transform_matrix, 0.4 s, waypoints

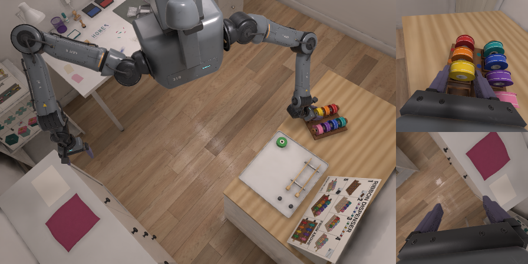R 151 -613 350, 13 -11 -99, -5 -99 11, 94. L 292 636 56, 8 79 -61, 100 -10 0, 57. Base. Camera 796 -177 1472, -43 9 -90, 38 92 -9
right matrix: 0.990 -0.046 0.130 0.151 -0.031 -0.993 -0.111 -0.613 0.134 0.106 -0.985 0.350; gripper: 0.094
left matrix: 0.062 0.995 0.078 0.292 0.603 -0.100 0.792 0.636 0.796 -0.002 -0.606 0.056; gripper: 0.057
base: 0.000 0.000 0.000

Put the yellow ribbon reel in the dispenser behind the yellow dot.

right matrix: 0.990 -0.046 0.130 0.151 -0.031 -0.993 -0.111 -0.613 0.135 0.106 -0.985 0.350
left matrix: 0.061 0.994 0.087 0.292 0.601 -0.106 0.792 0.636 0.797 0.004 -0.604 0.046; gripper: 0.071
